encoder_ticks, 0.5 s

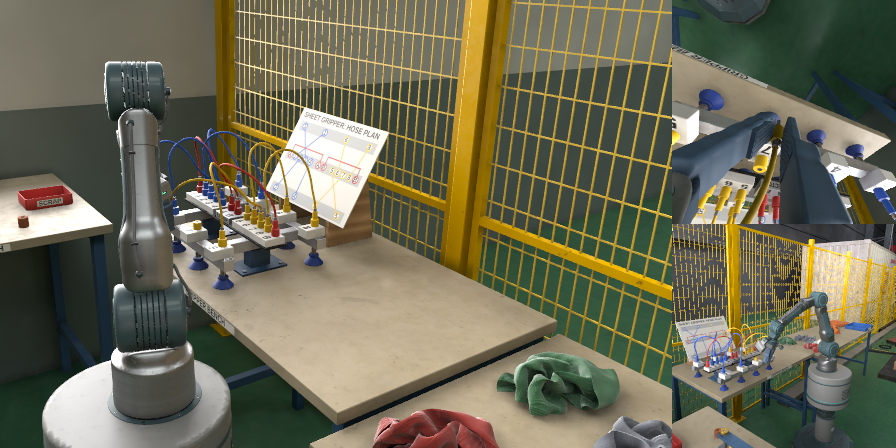R joints -80 15 108 -16 48 73, 174 510 983, 24 14 -96, -30 95 7, 12. Torso joints 83. Base. Camera -186 -1117 1599, 44 83 -34, 89 -45 4
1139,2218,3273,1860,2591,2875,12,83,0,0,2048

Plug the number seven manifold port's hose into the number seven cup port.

1205,2248,3147,1829,2682,2848,0,83,0,0,2048
